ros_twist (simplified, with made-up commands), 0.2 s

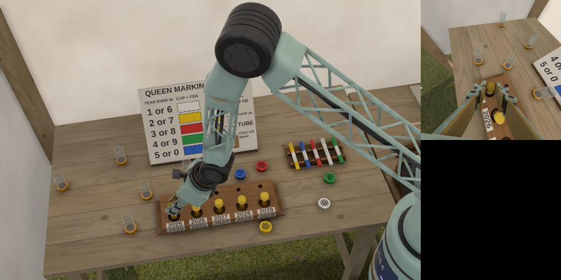R 739 -338 112, 45 -22 -86, -43 -90 0, 27. Base. Camera 656 580 1540, -4 -64 -77, -99 14 -6

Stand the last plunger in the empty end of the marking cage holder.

twist: {linear: {x: -0.001, y: 0.000, z: -0.017}, angular: {x: 0.00, y: 0.00, z: 0.00}}
gripper: {position: 0.020}
cmd_vel: {linear: {x: 0.000, y: 0.000}, angular: {z: 0.00}}
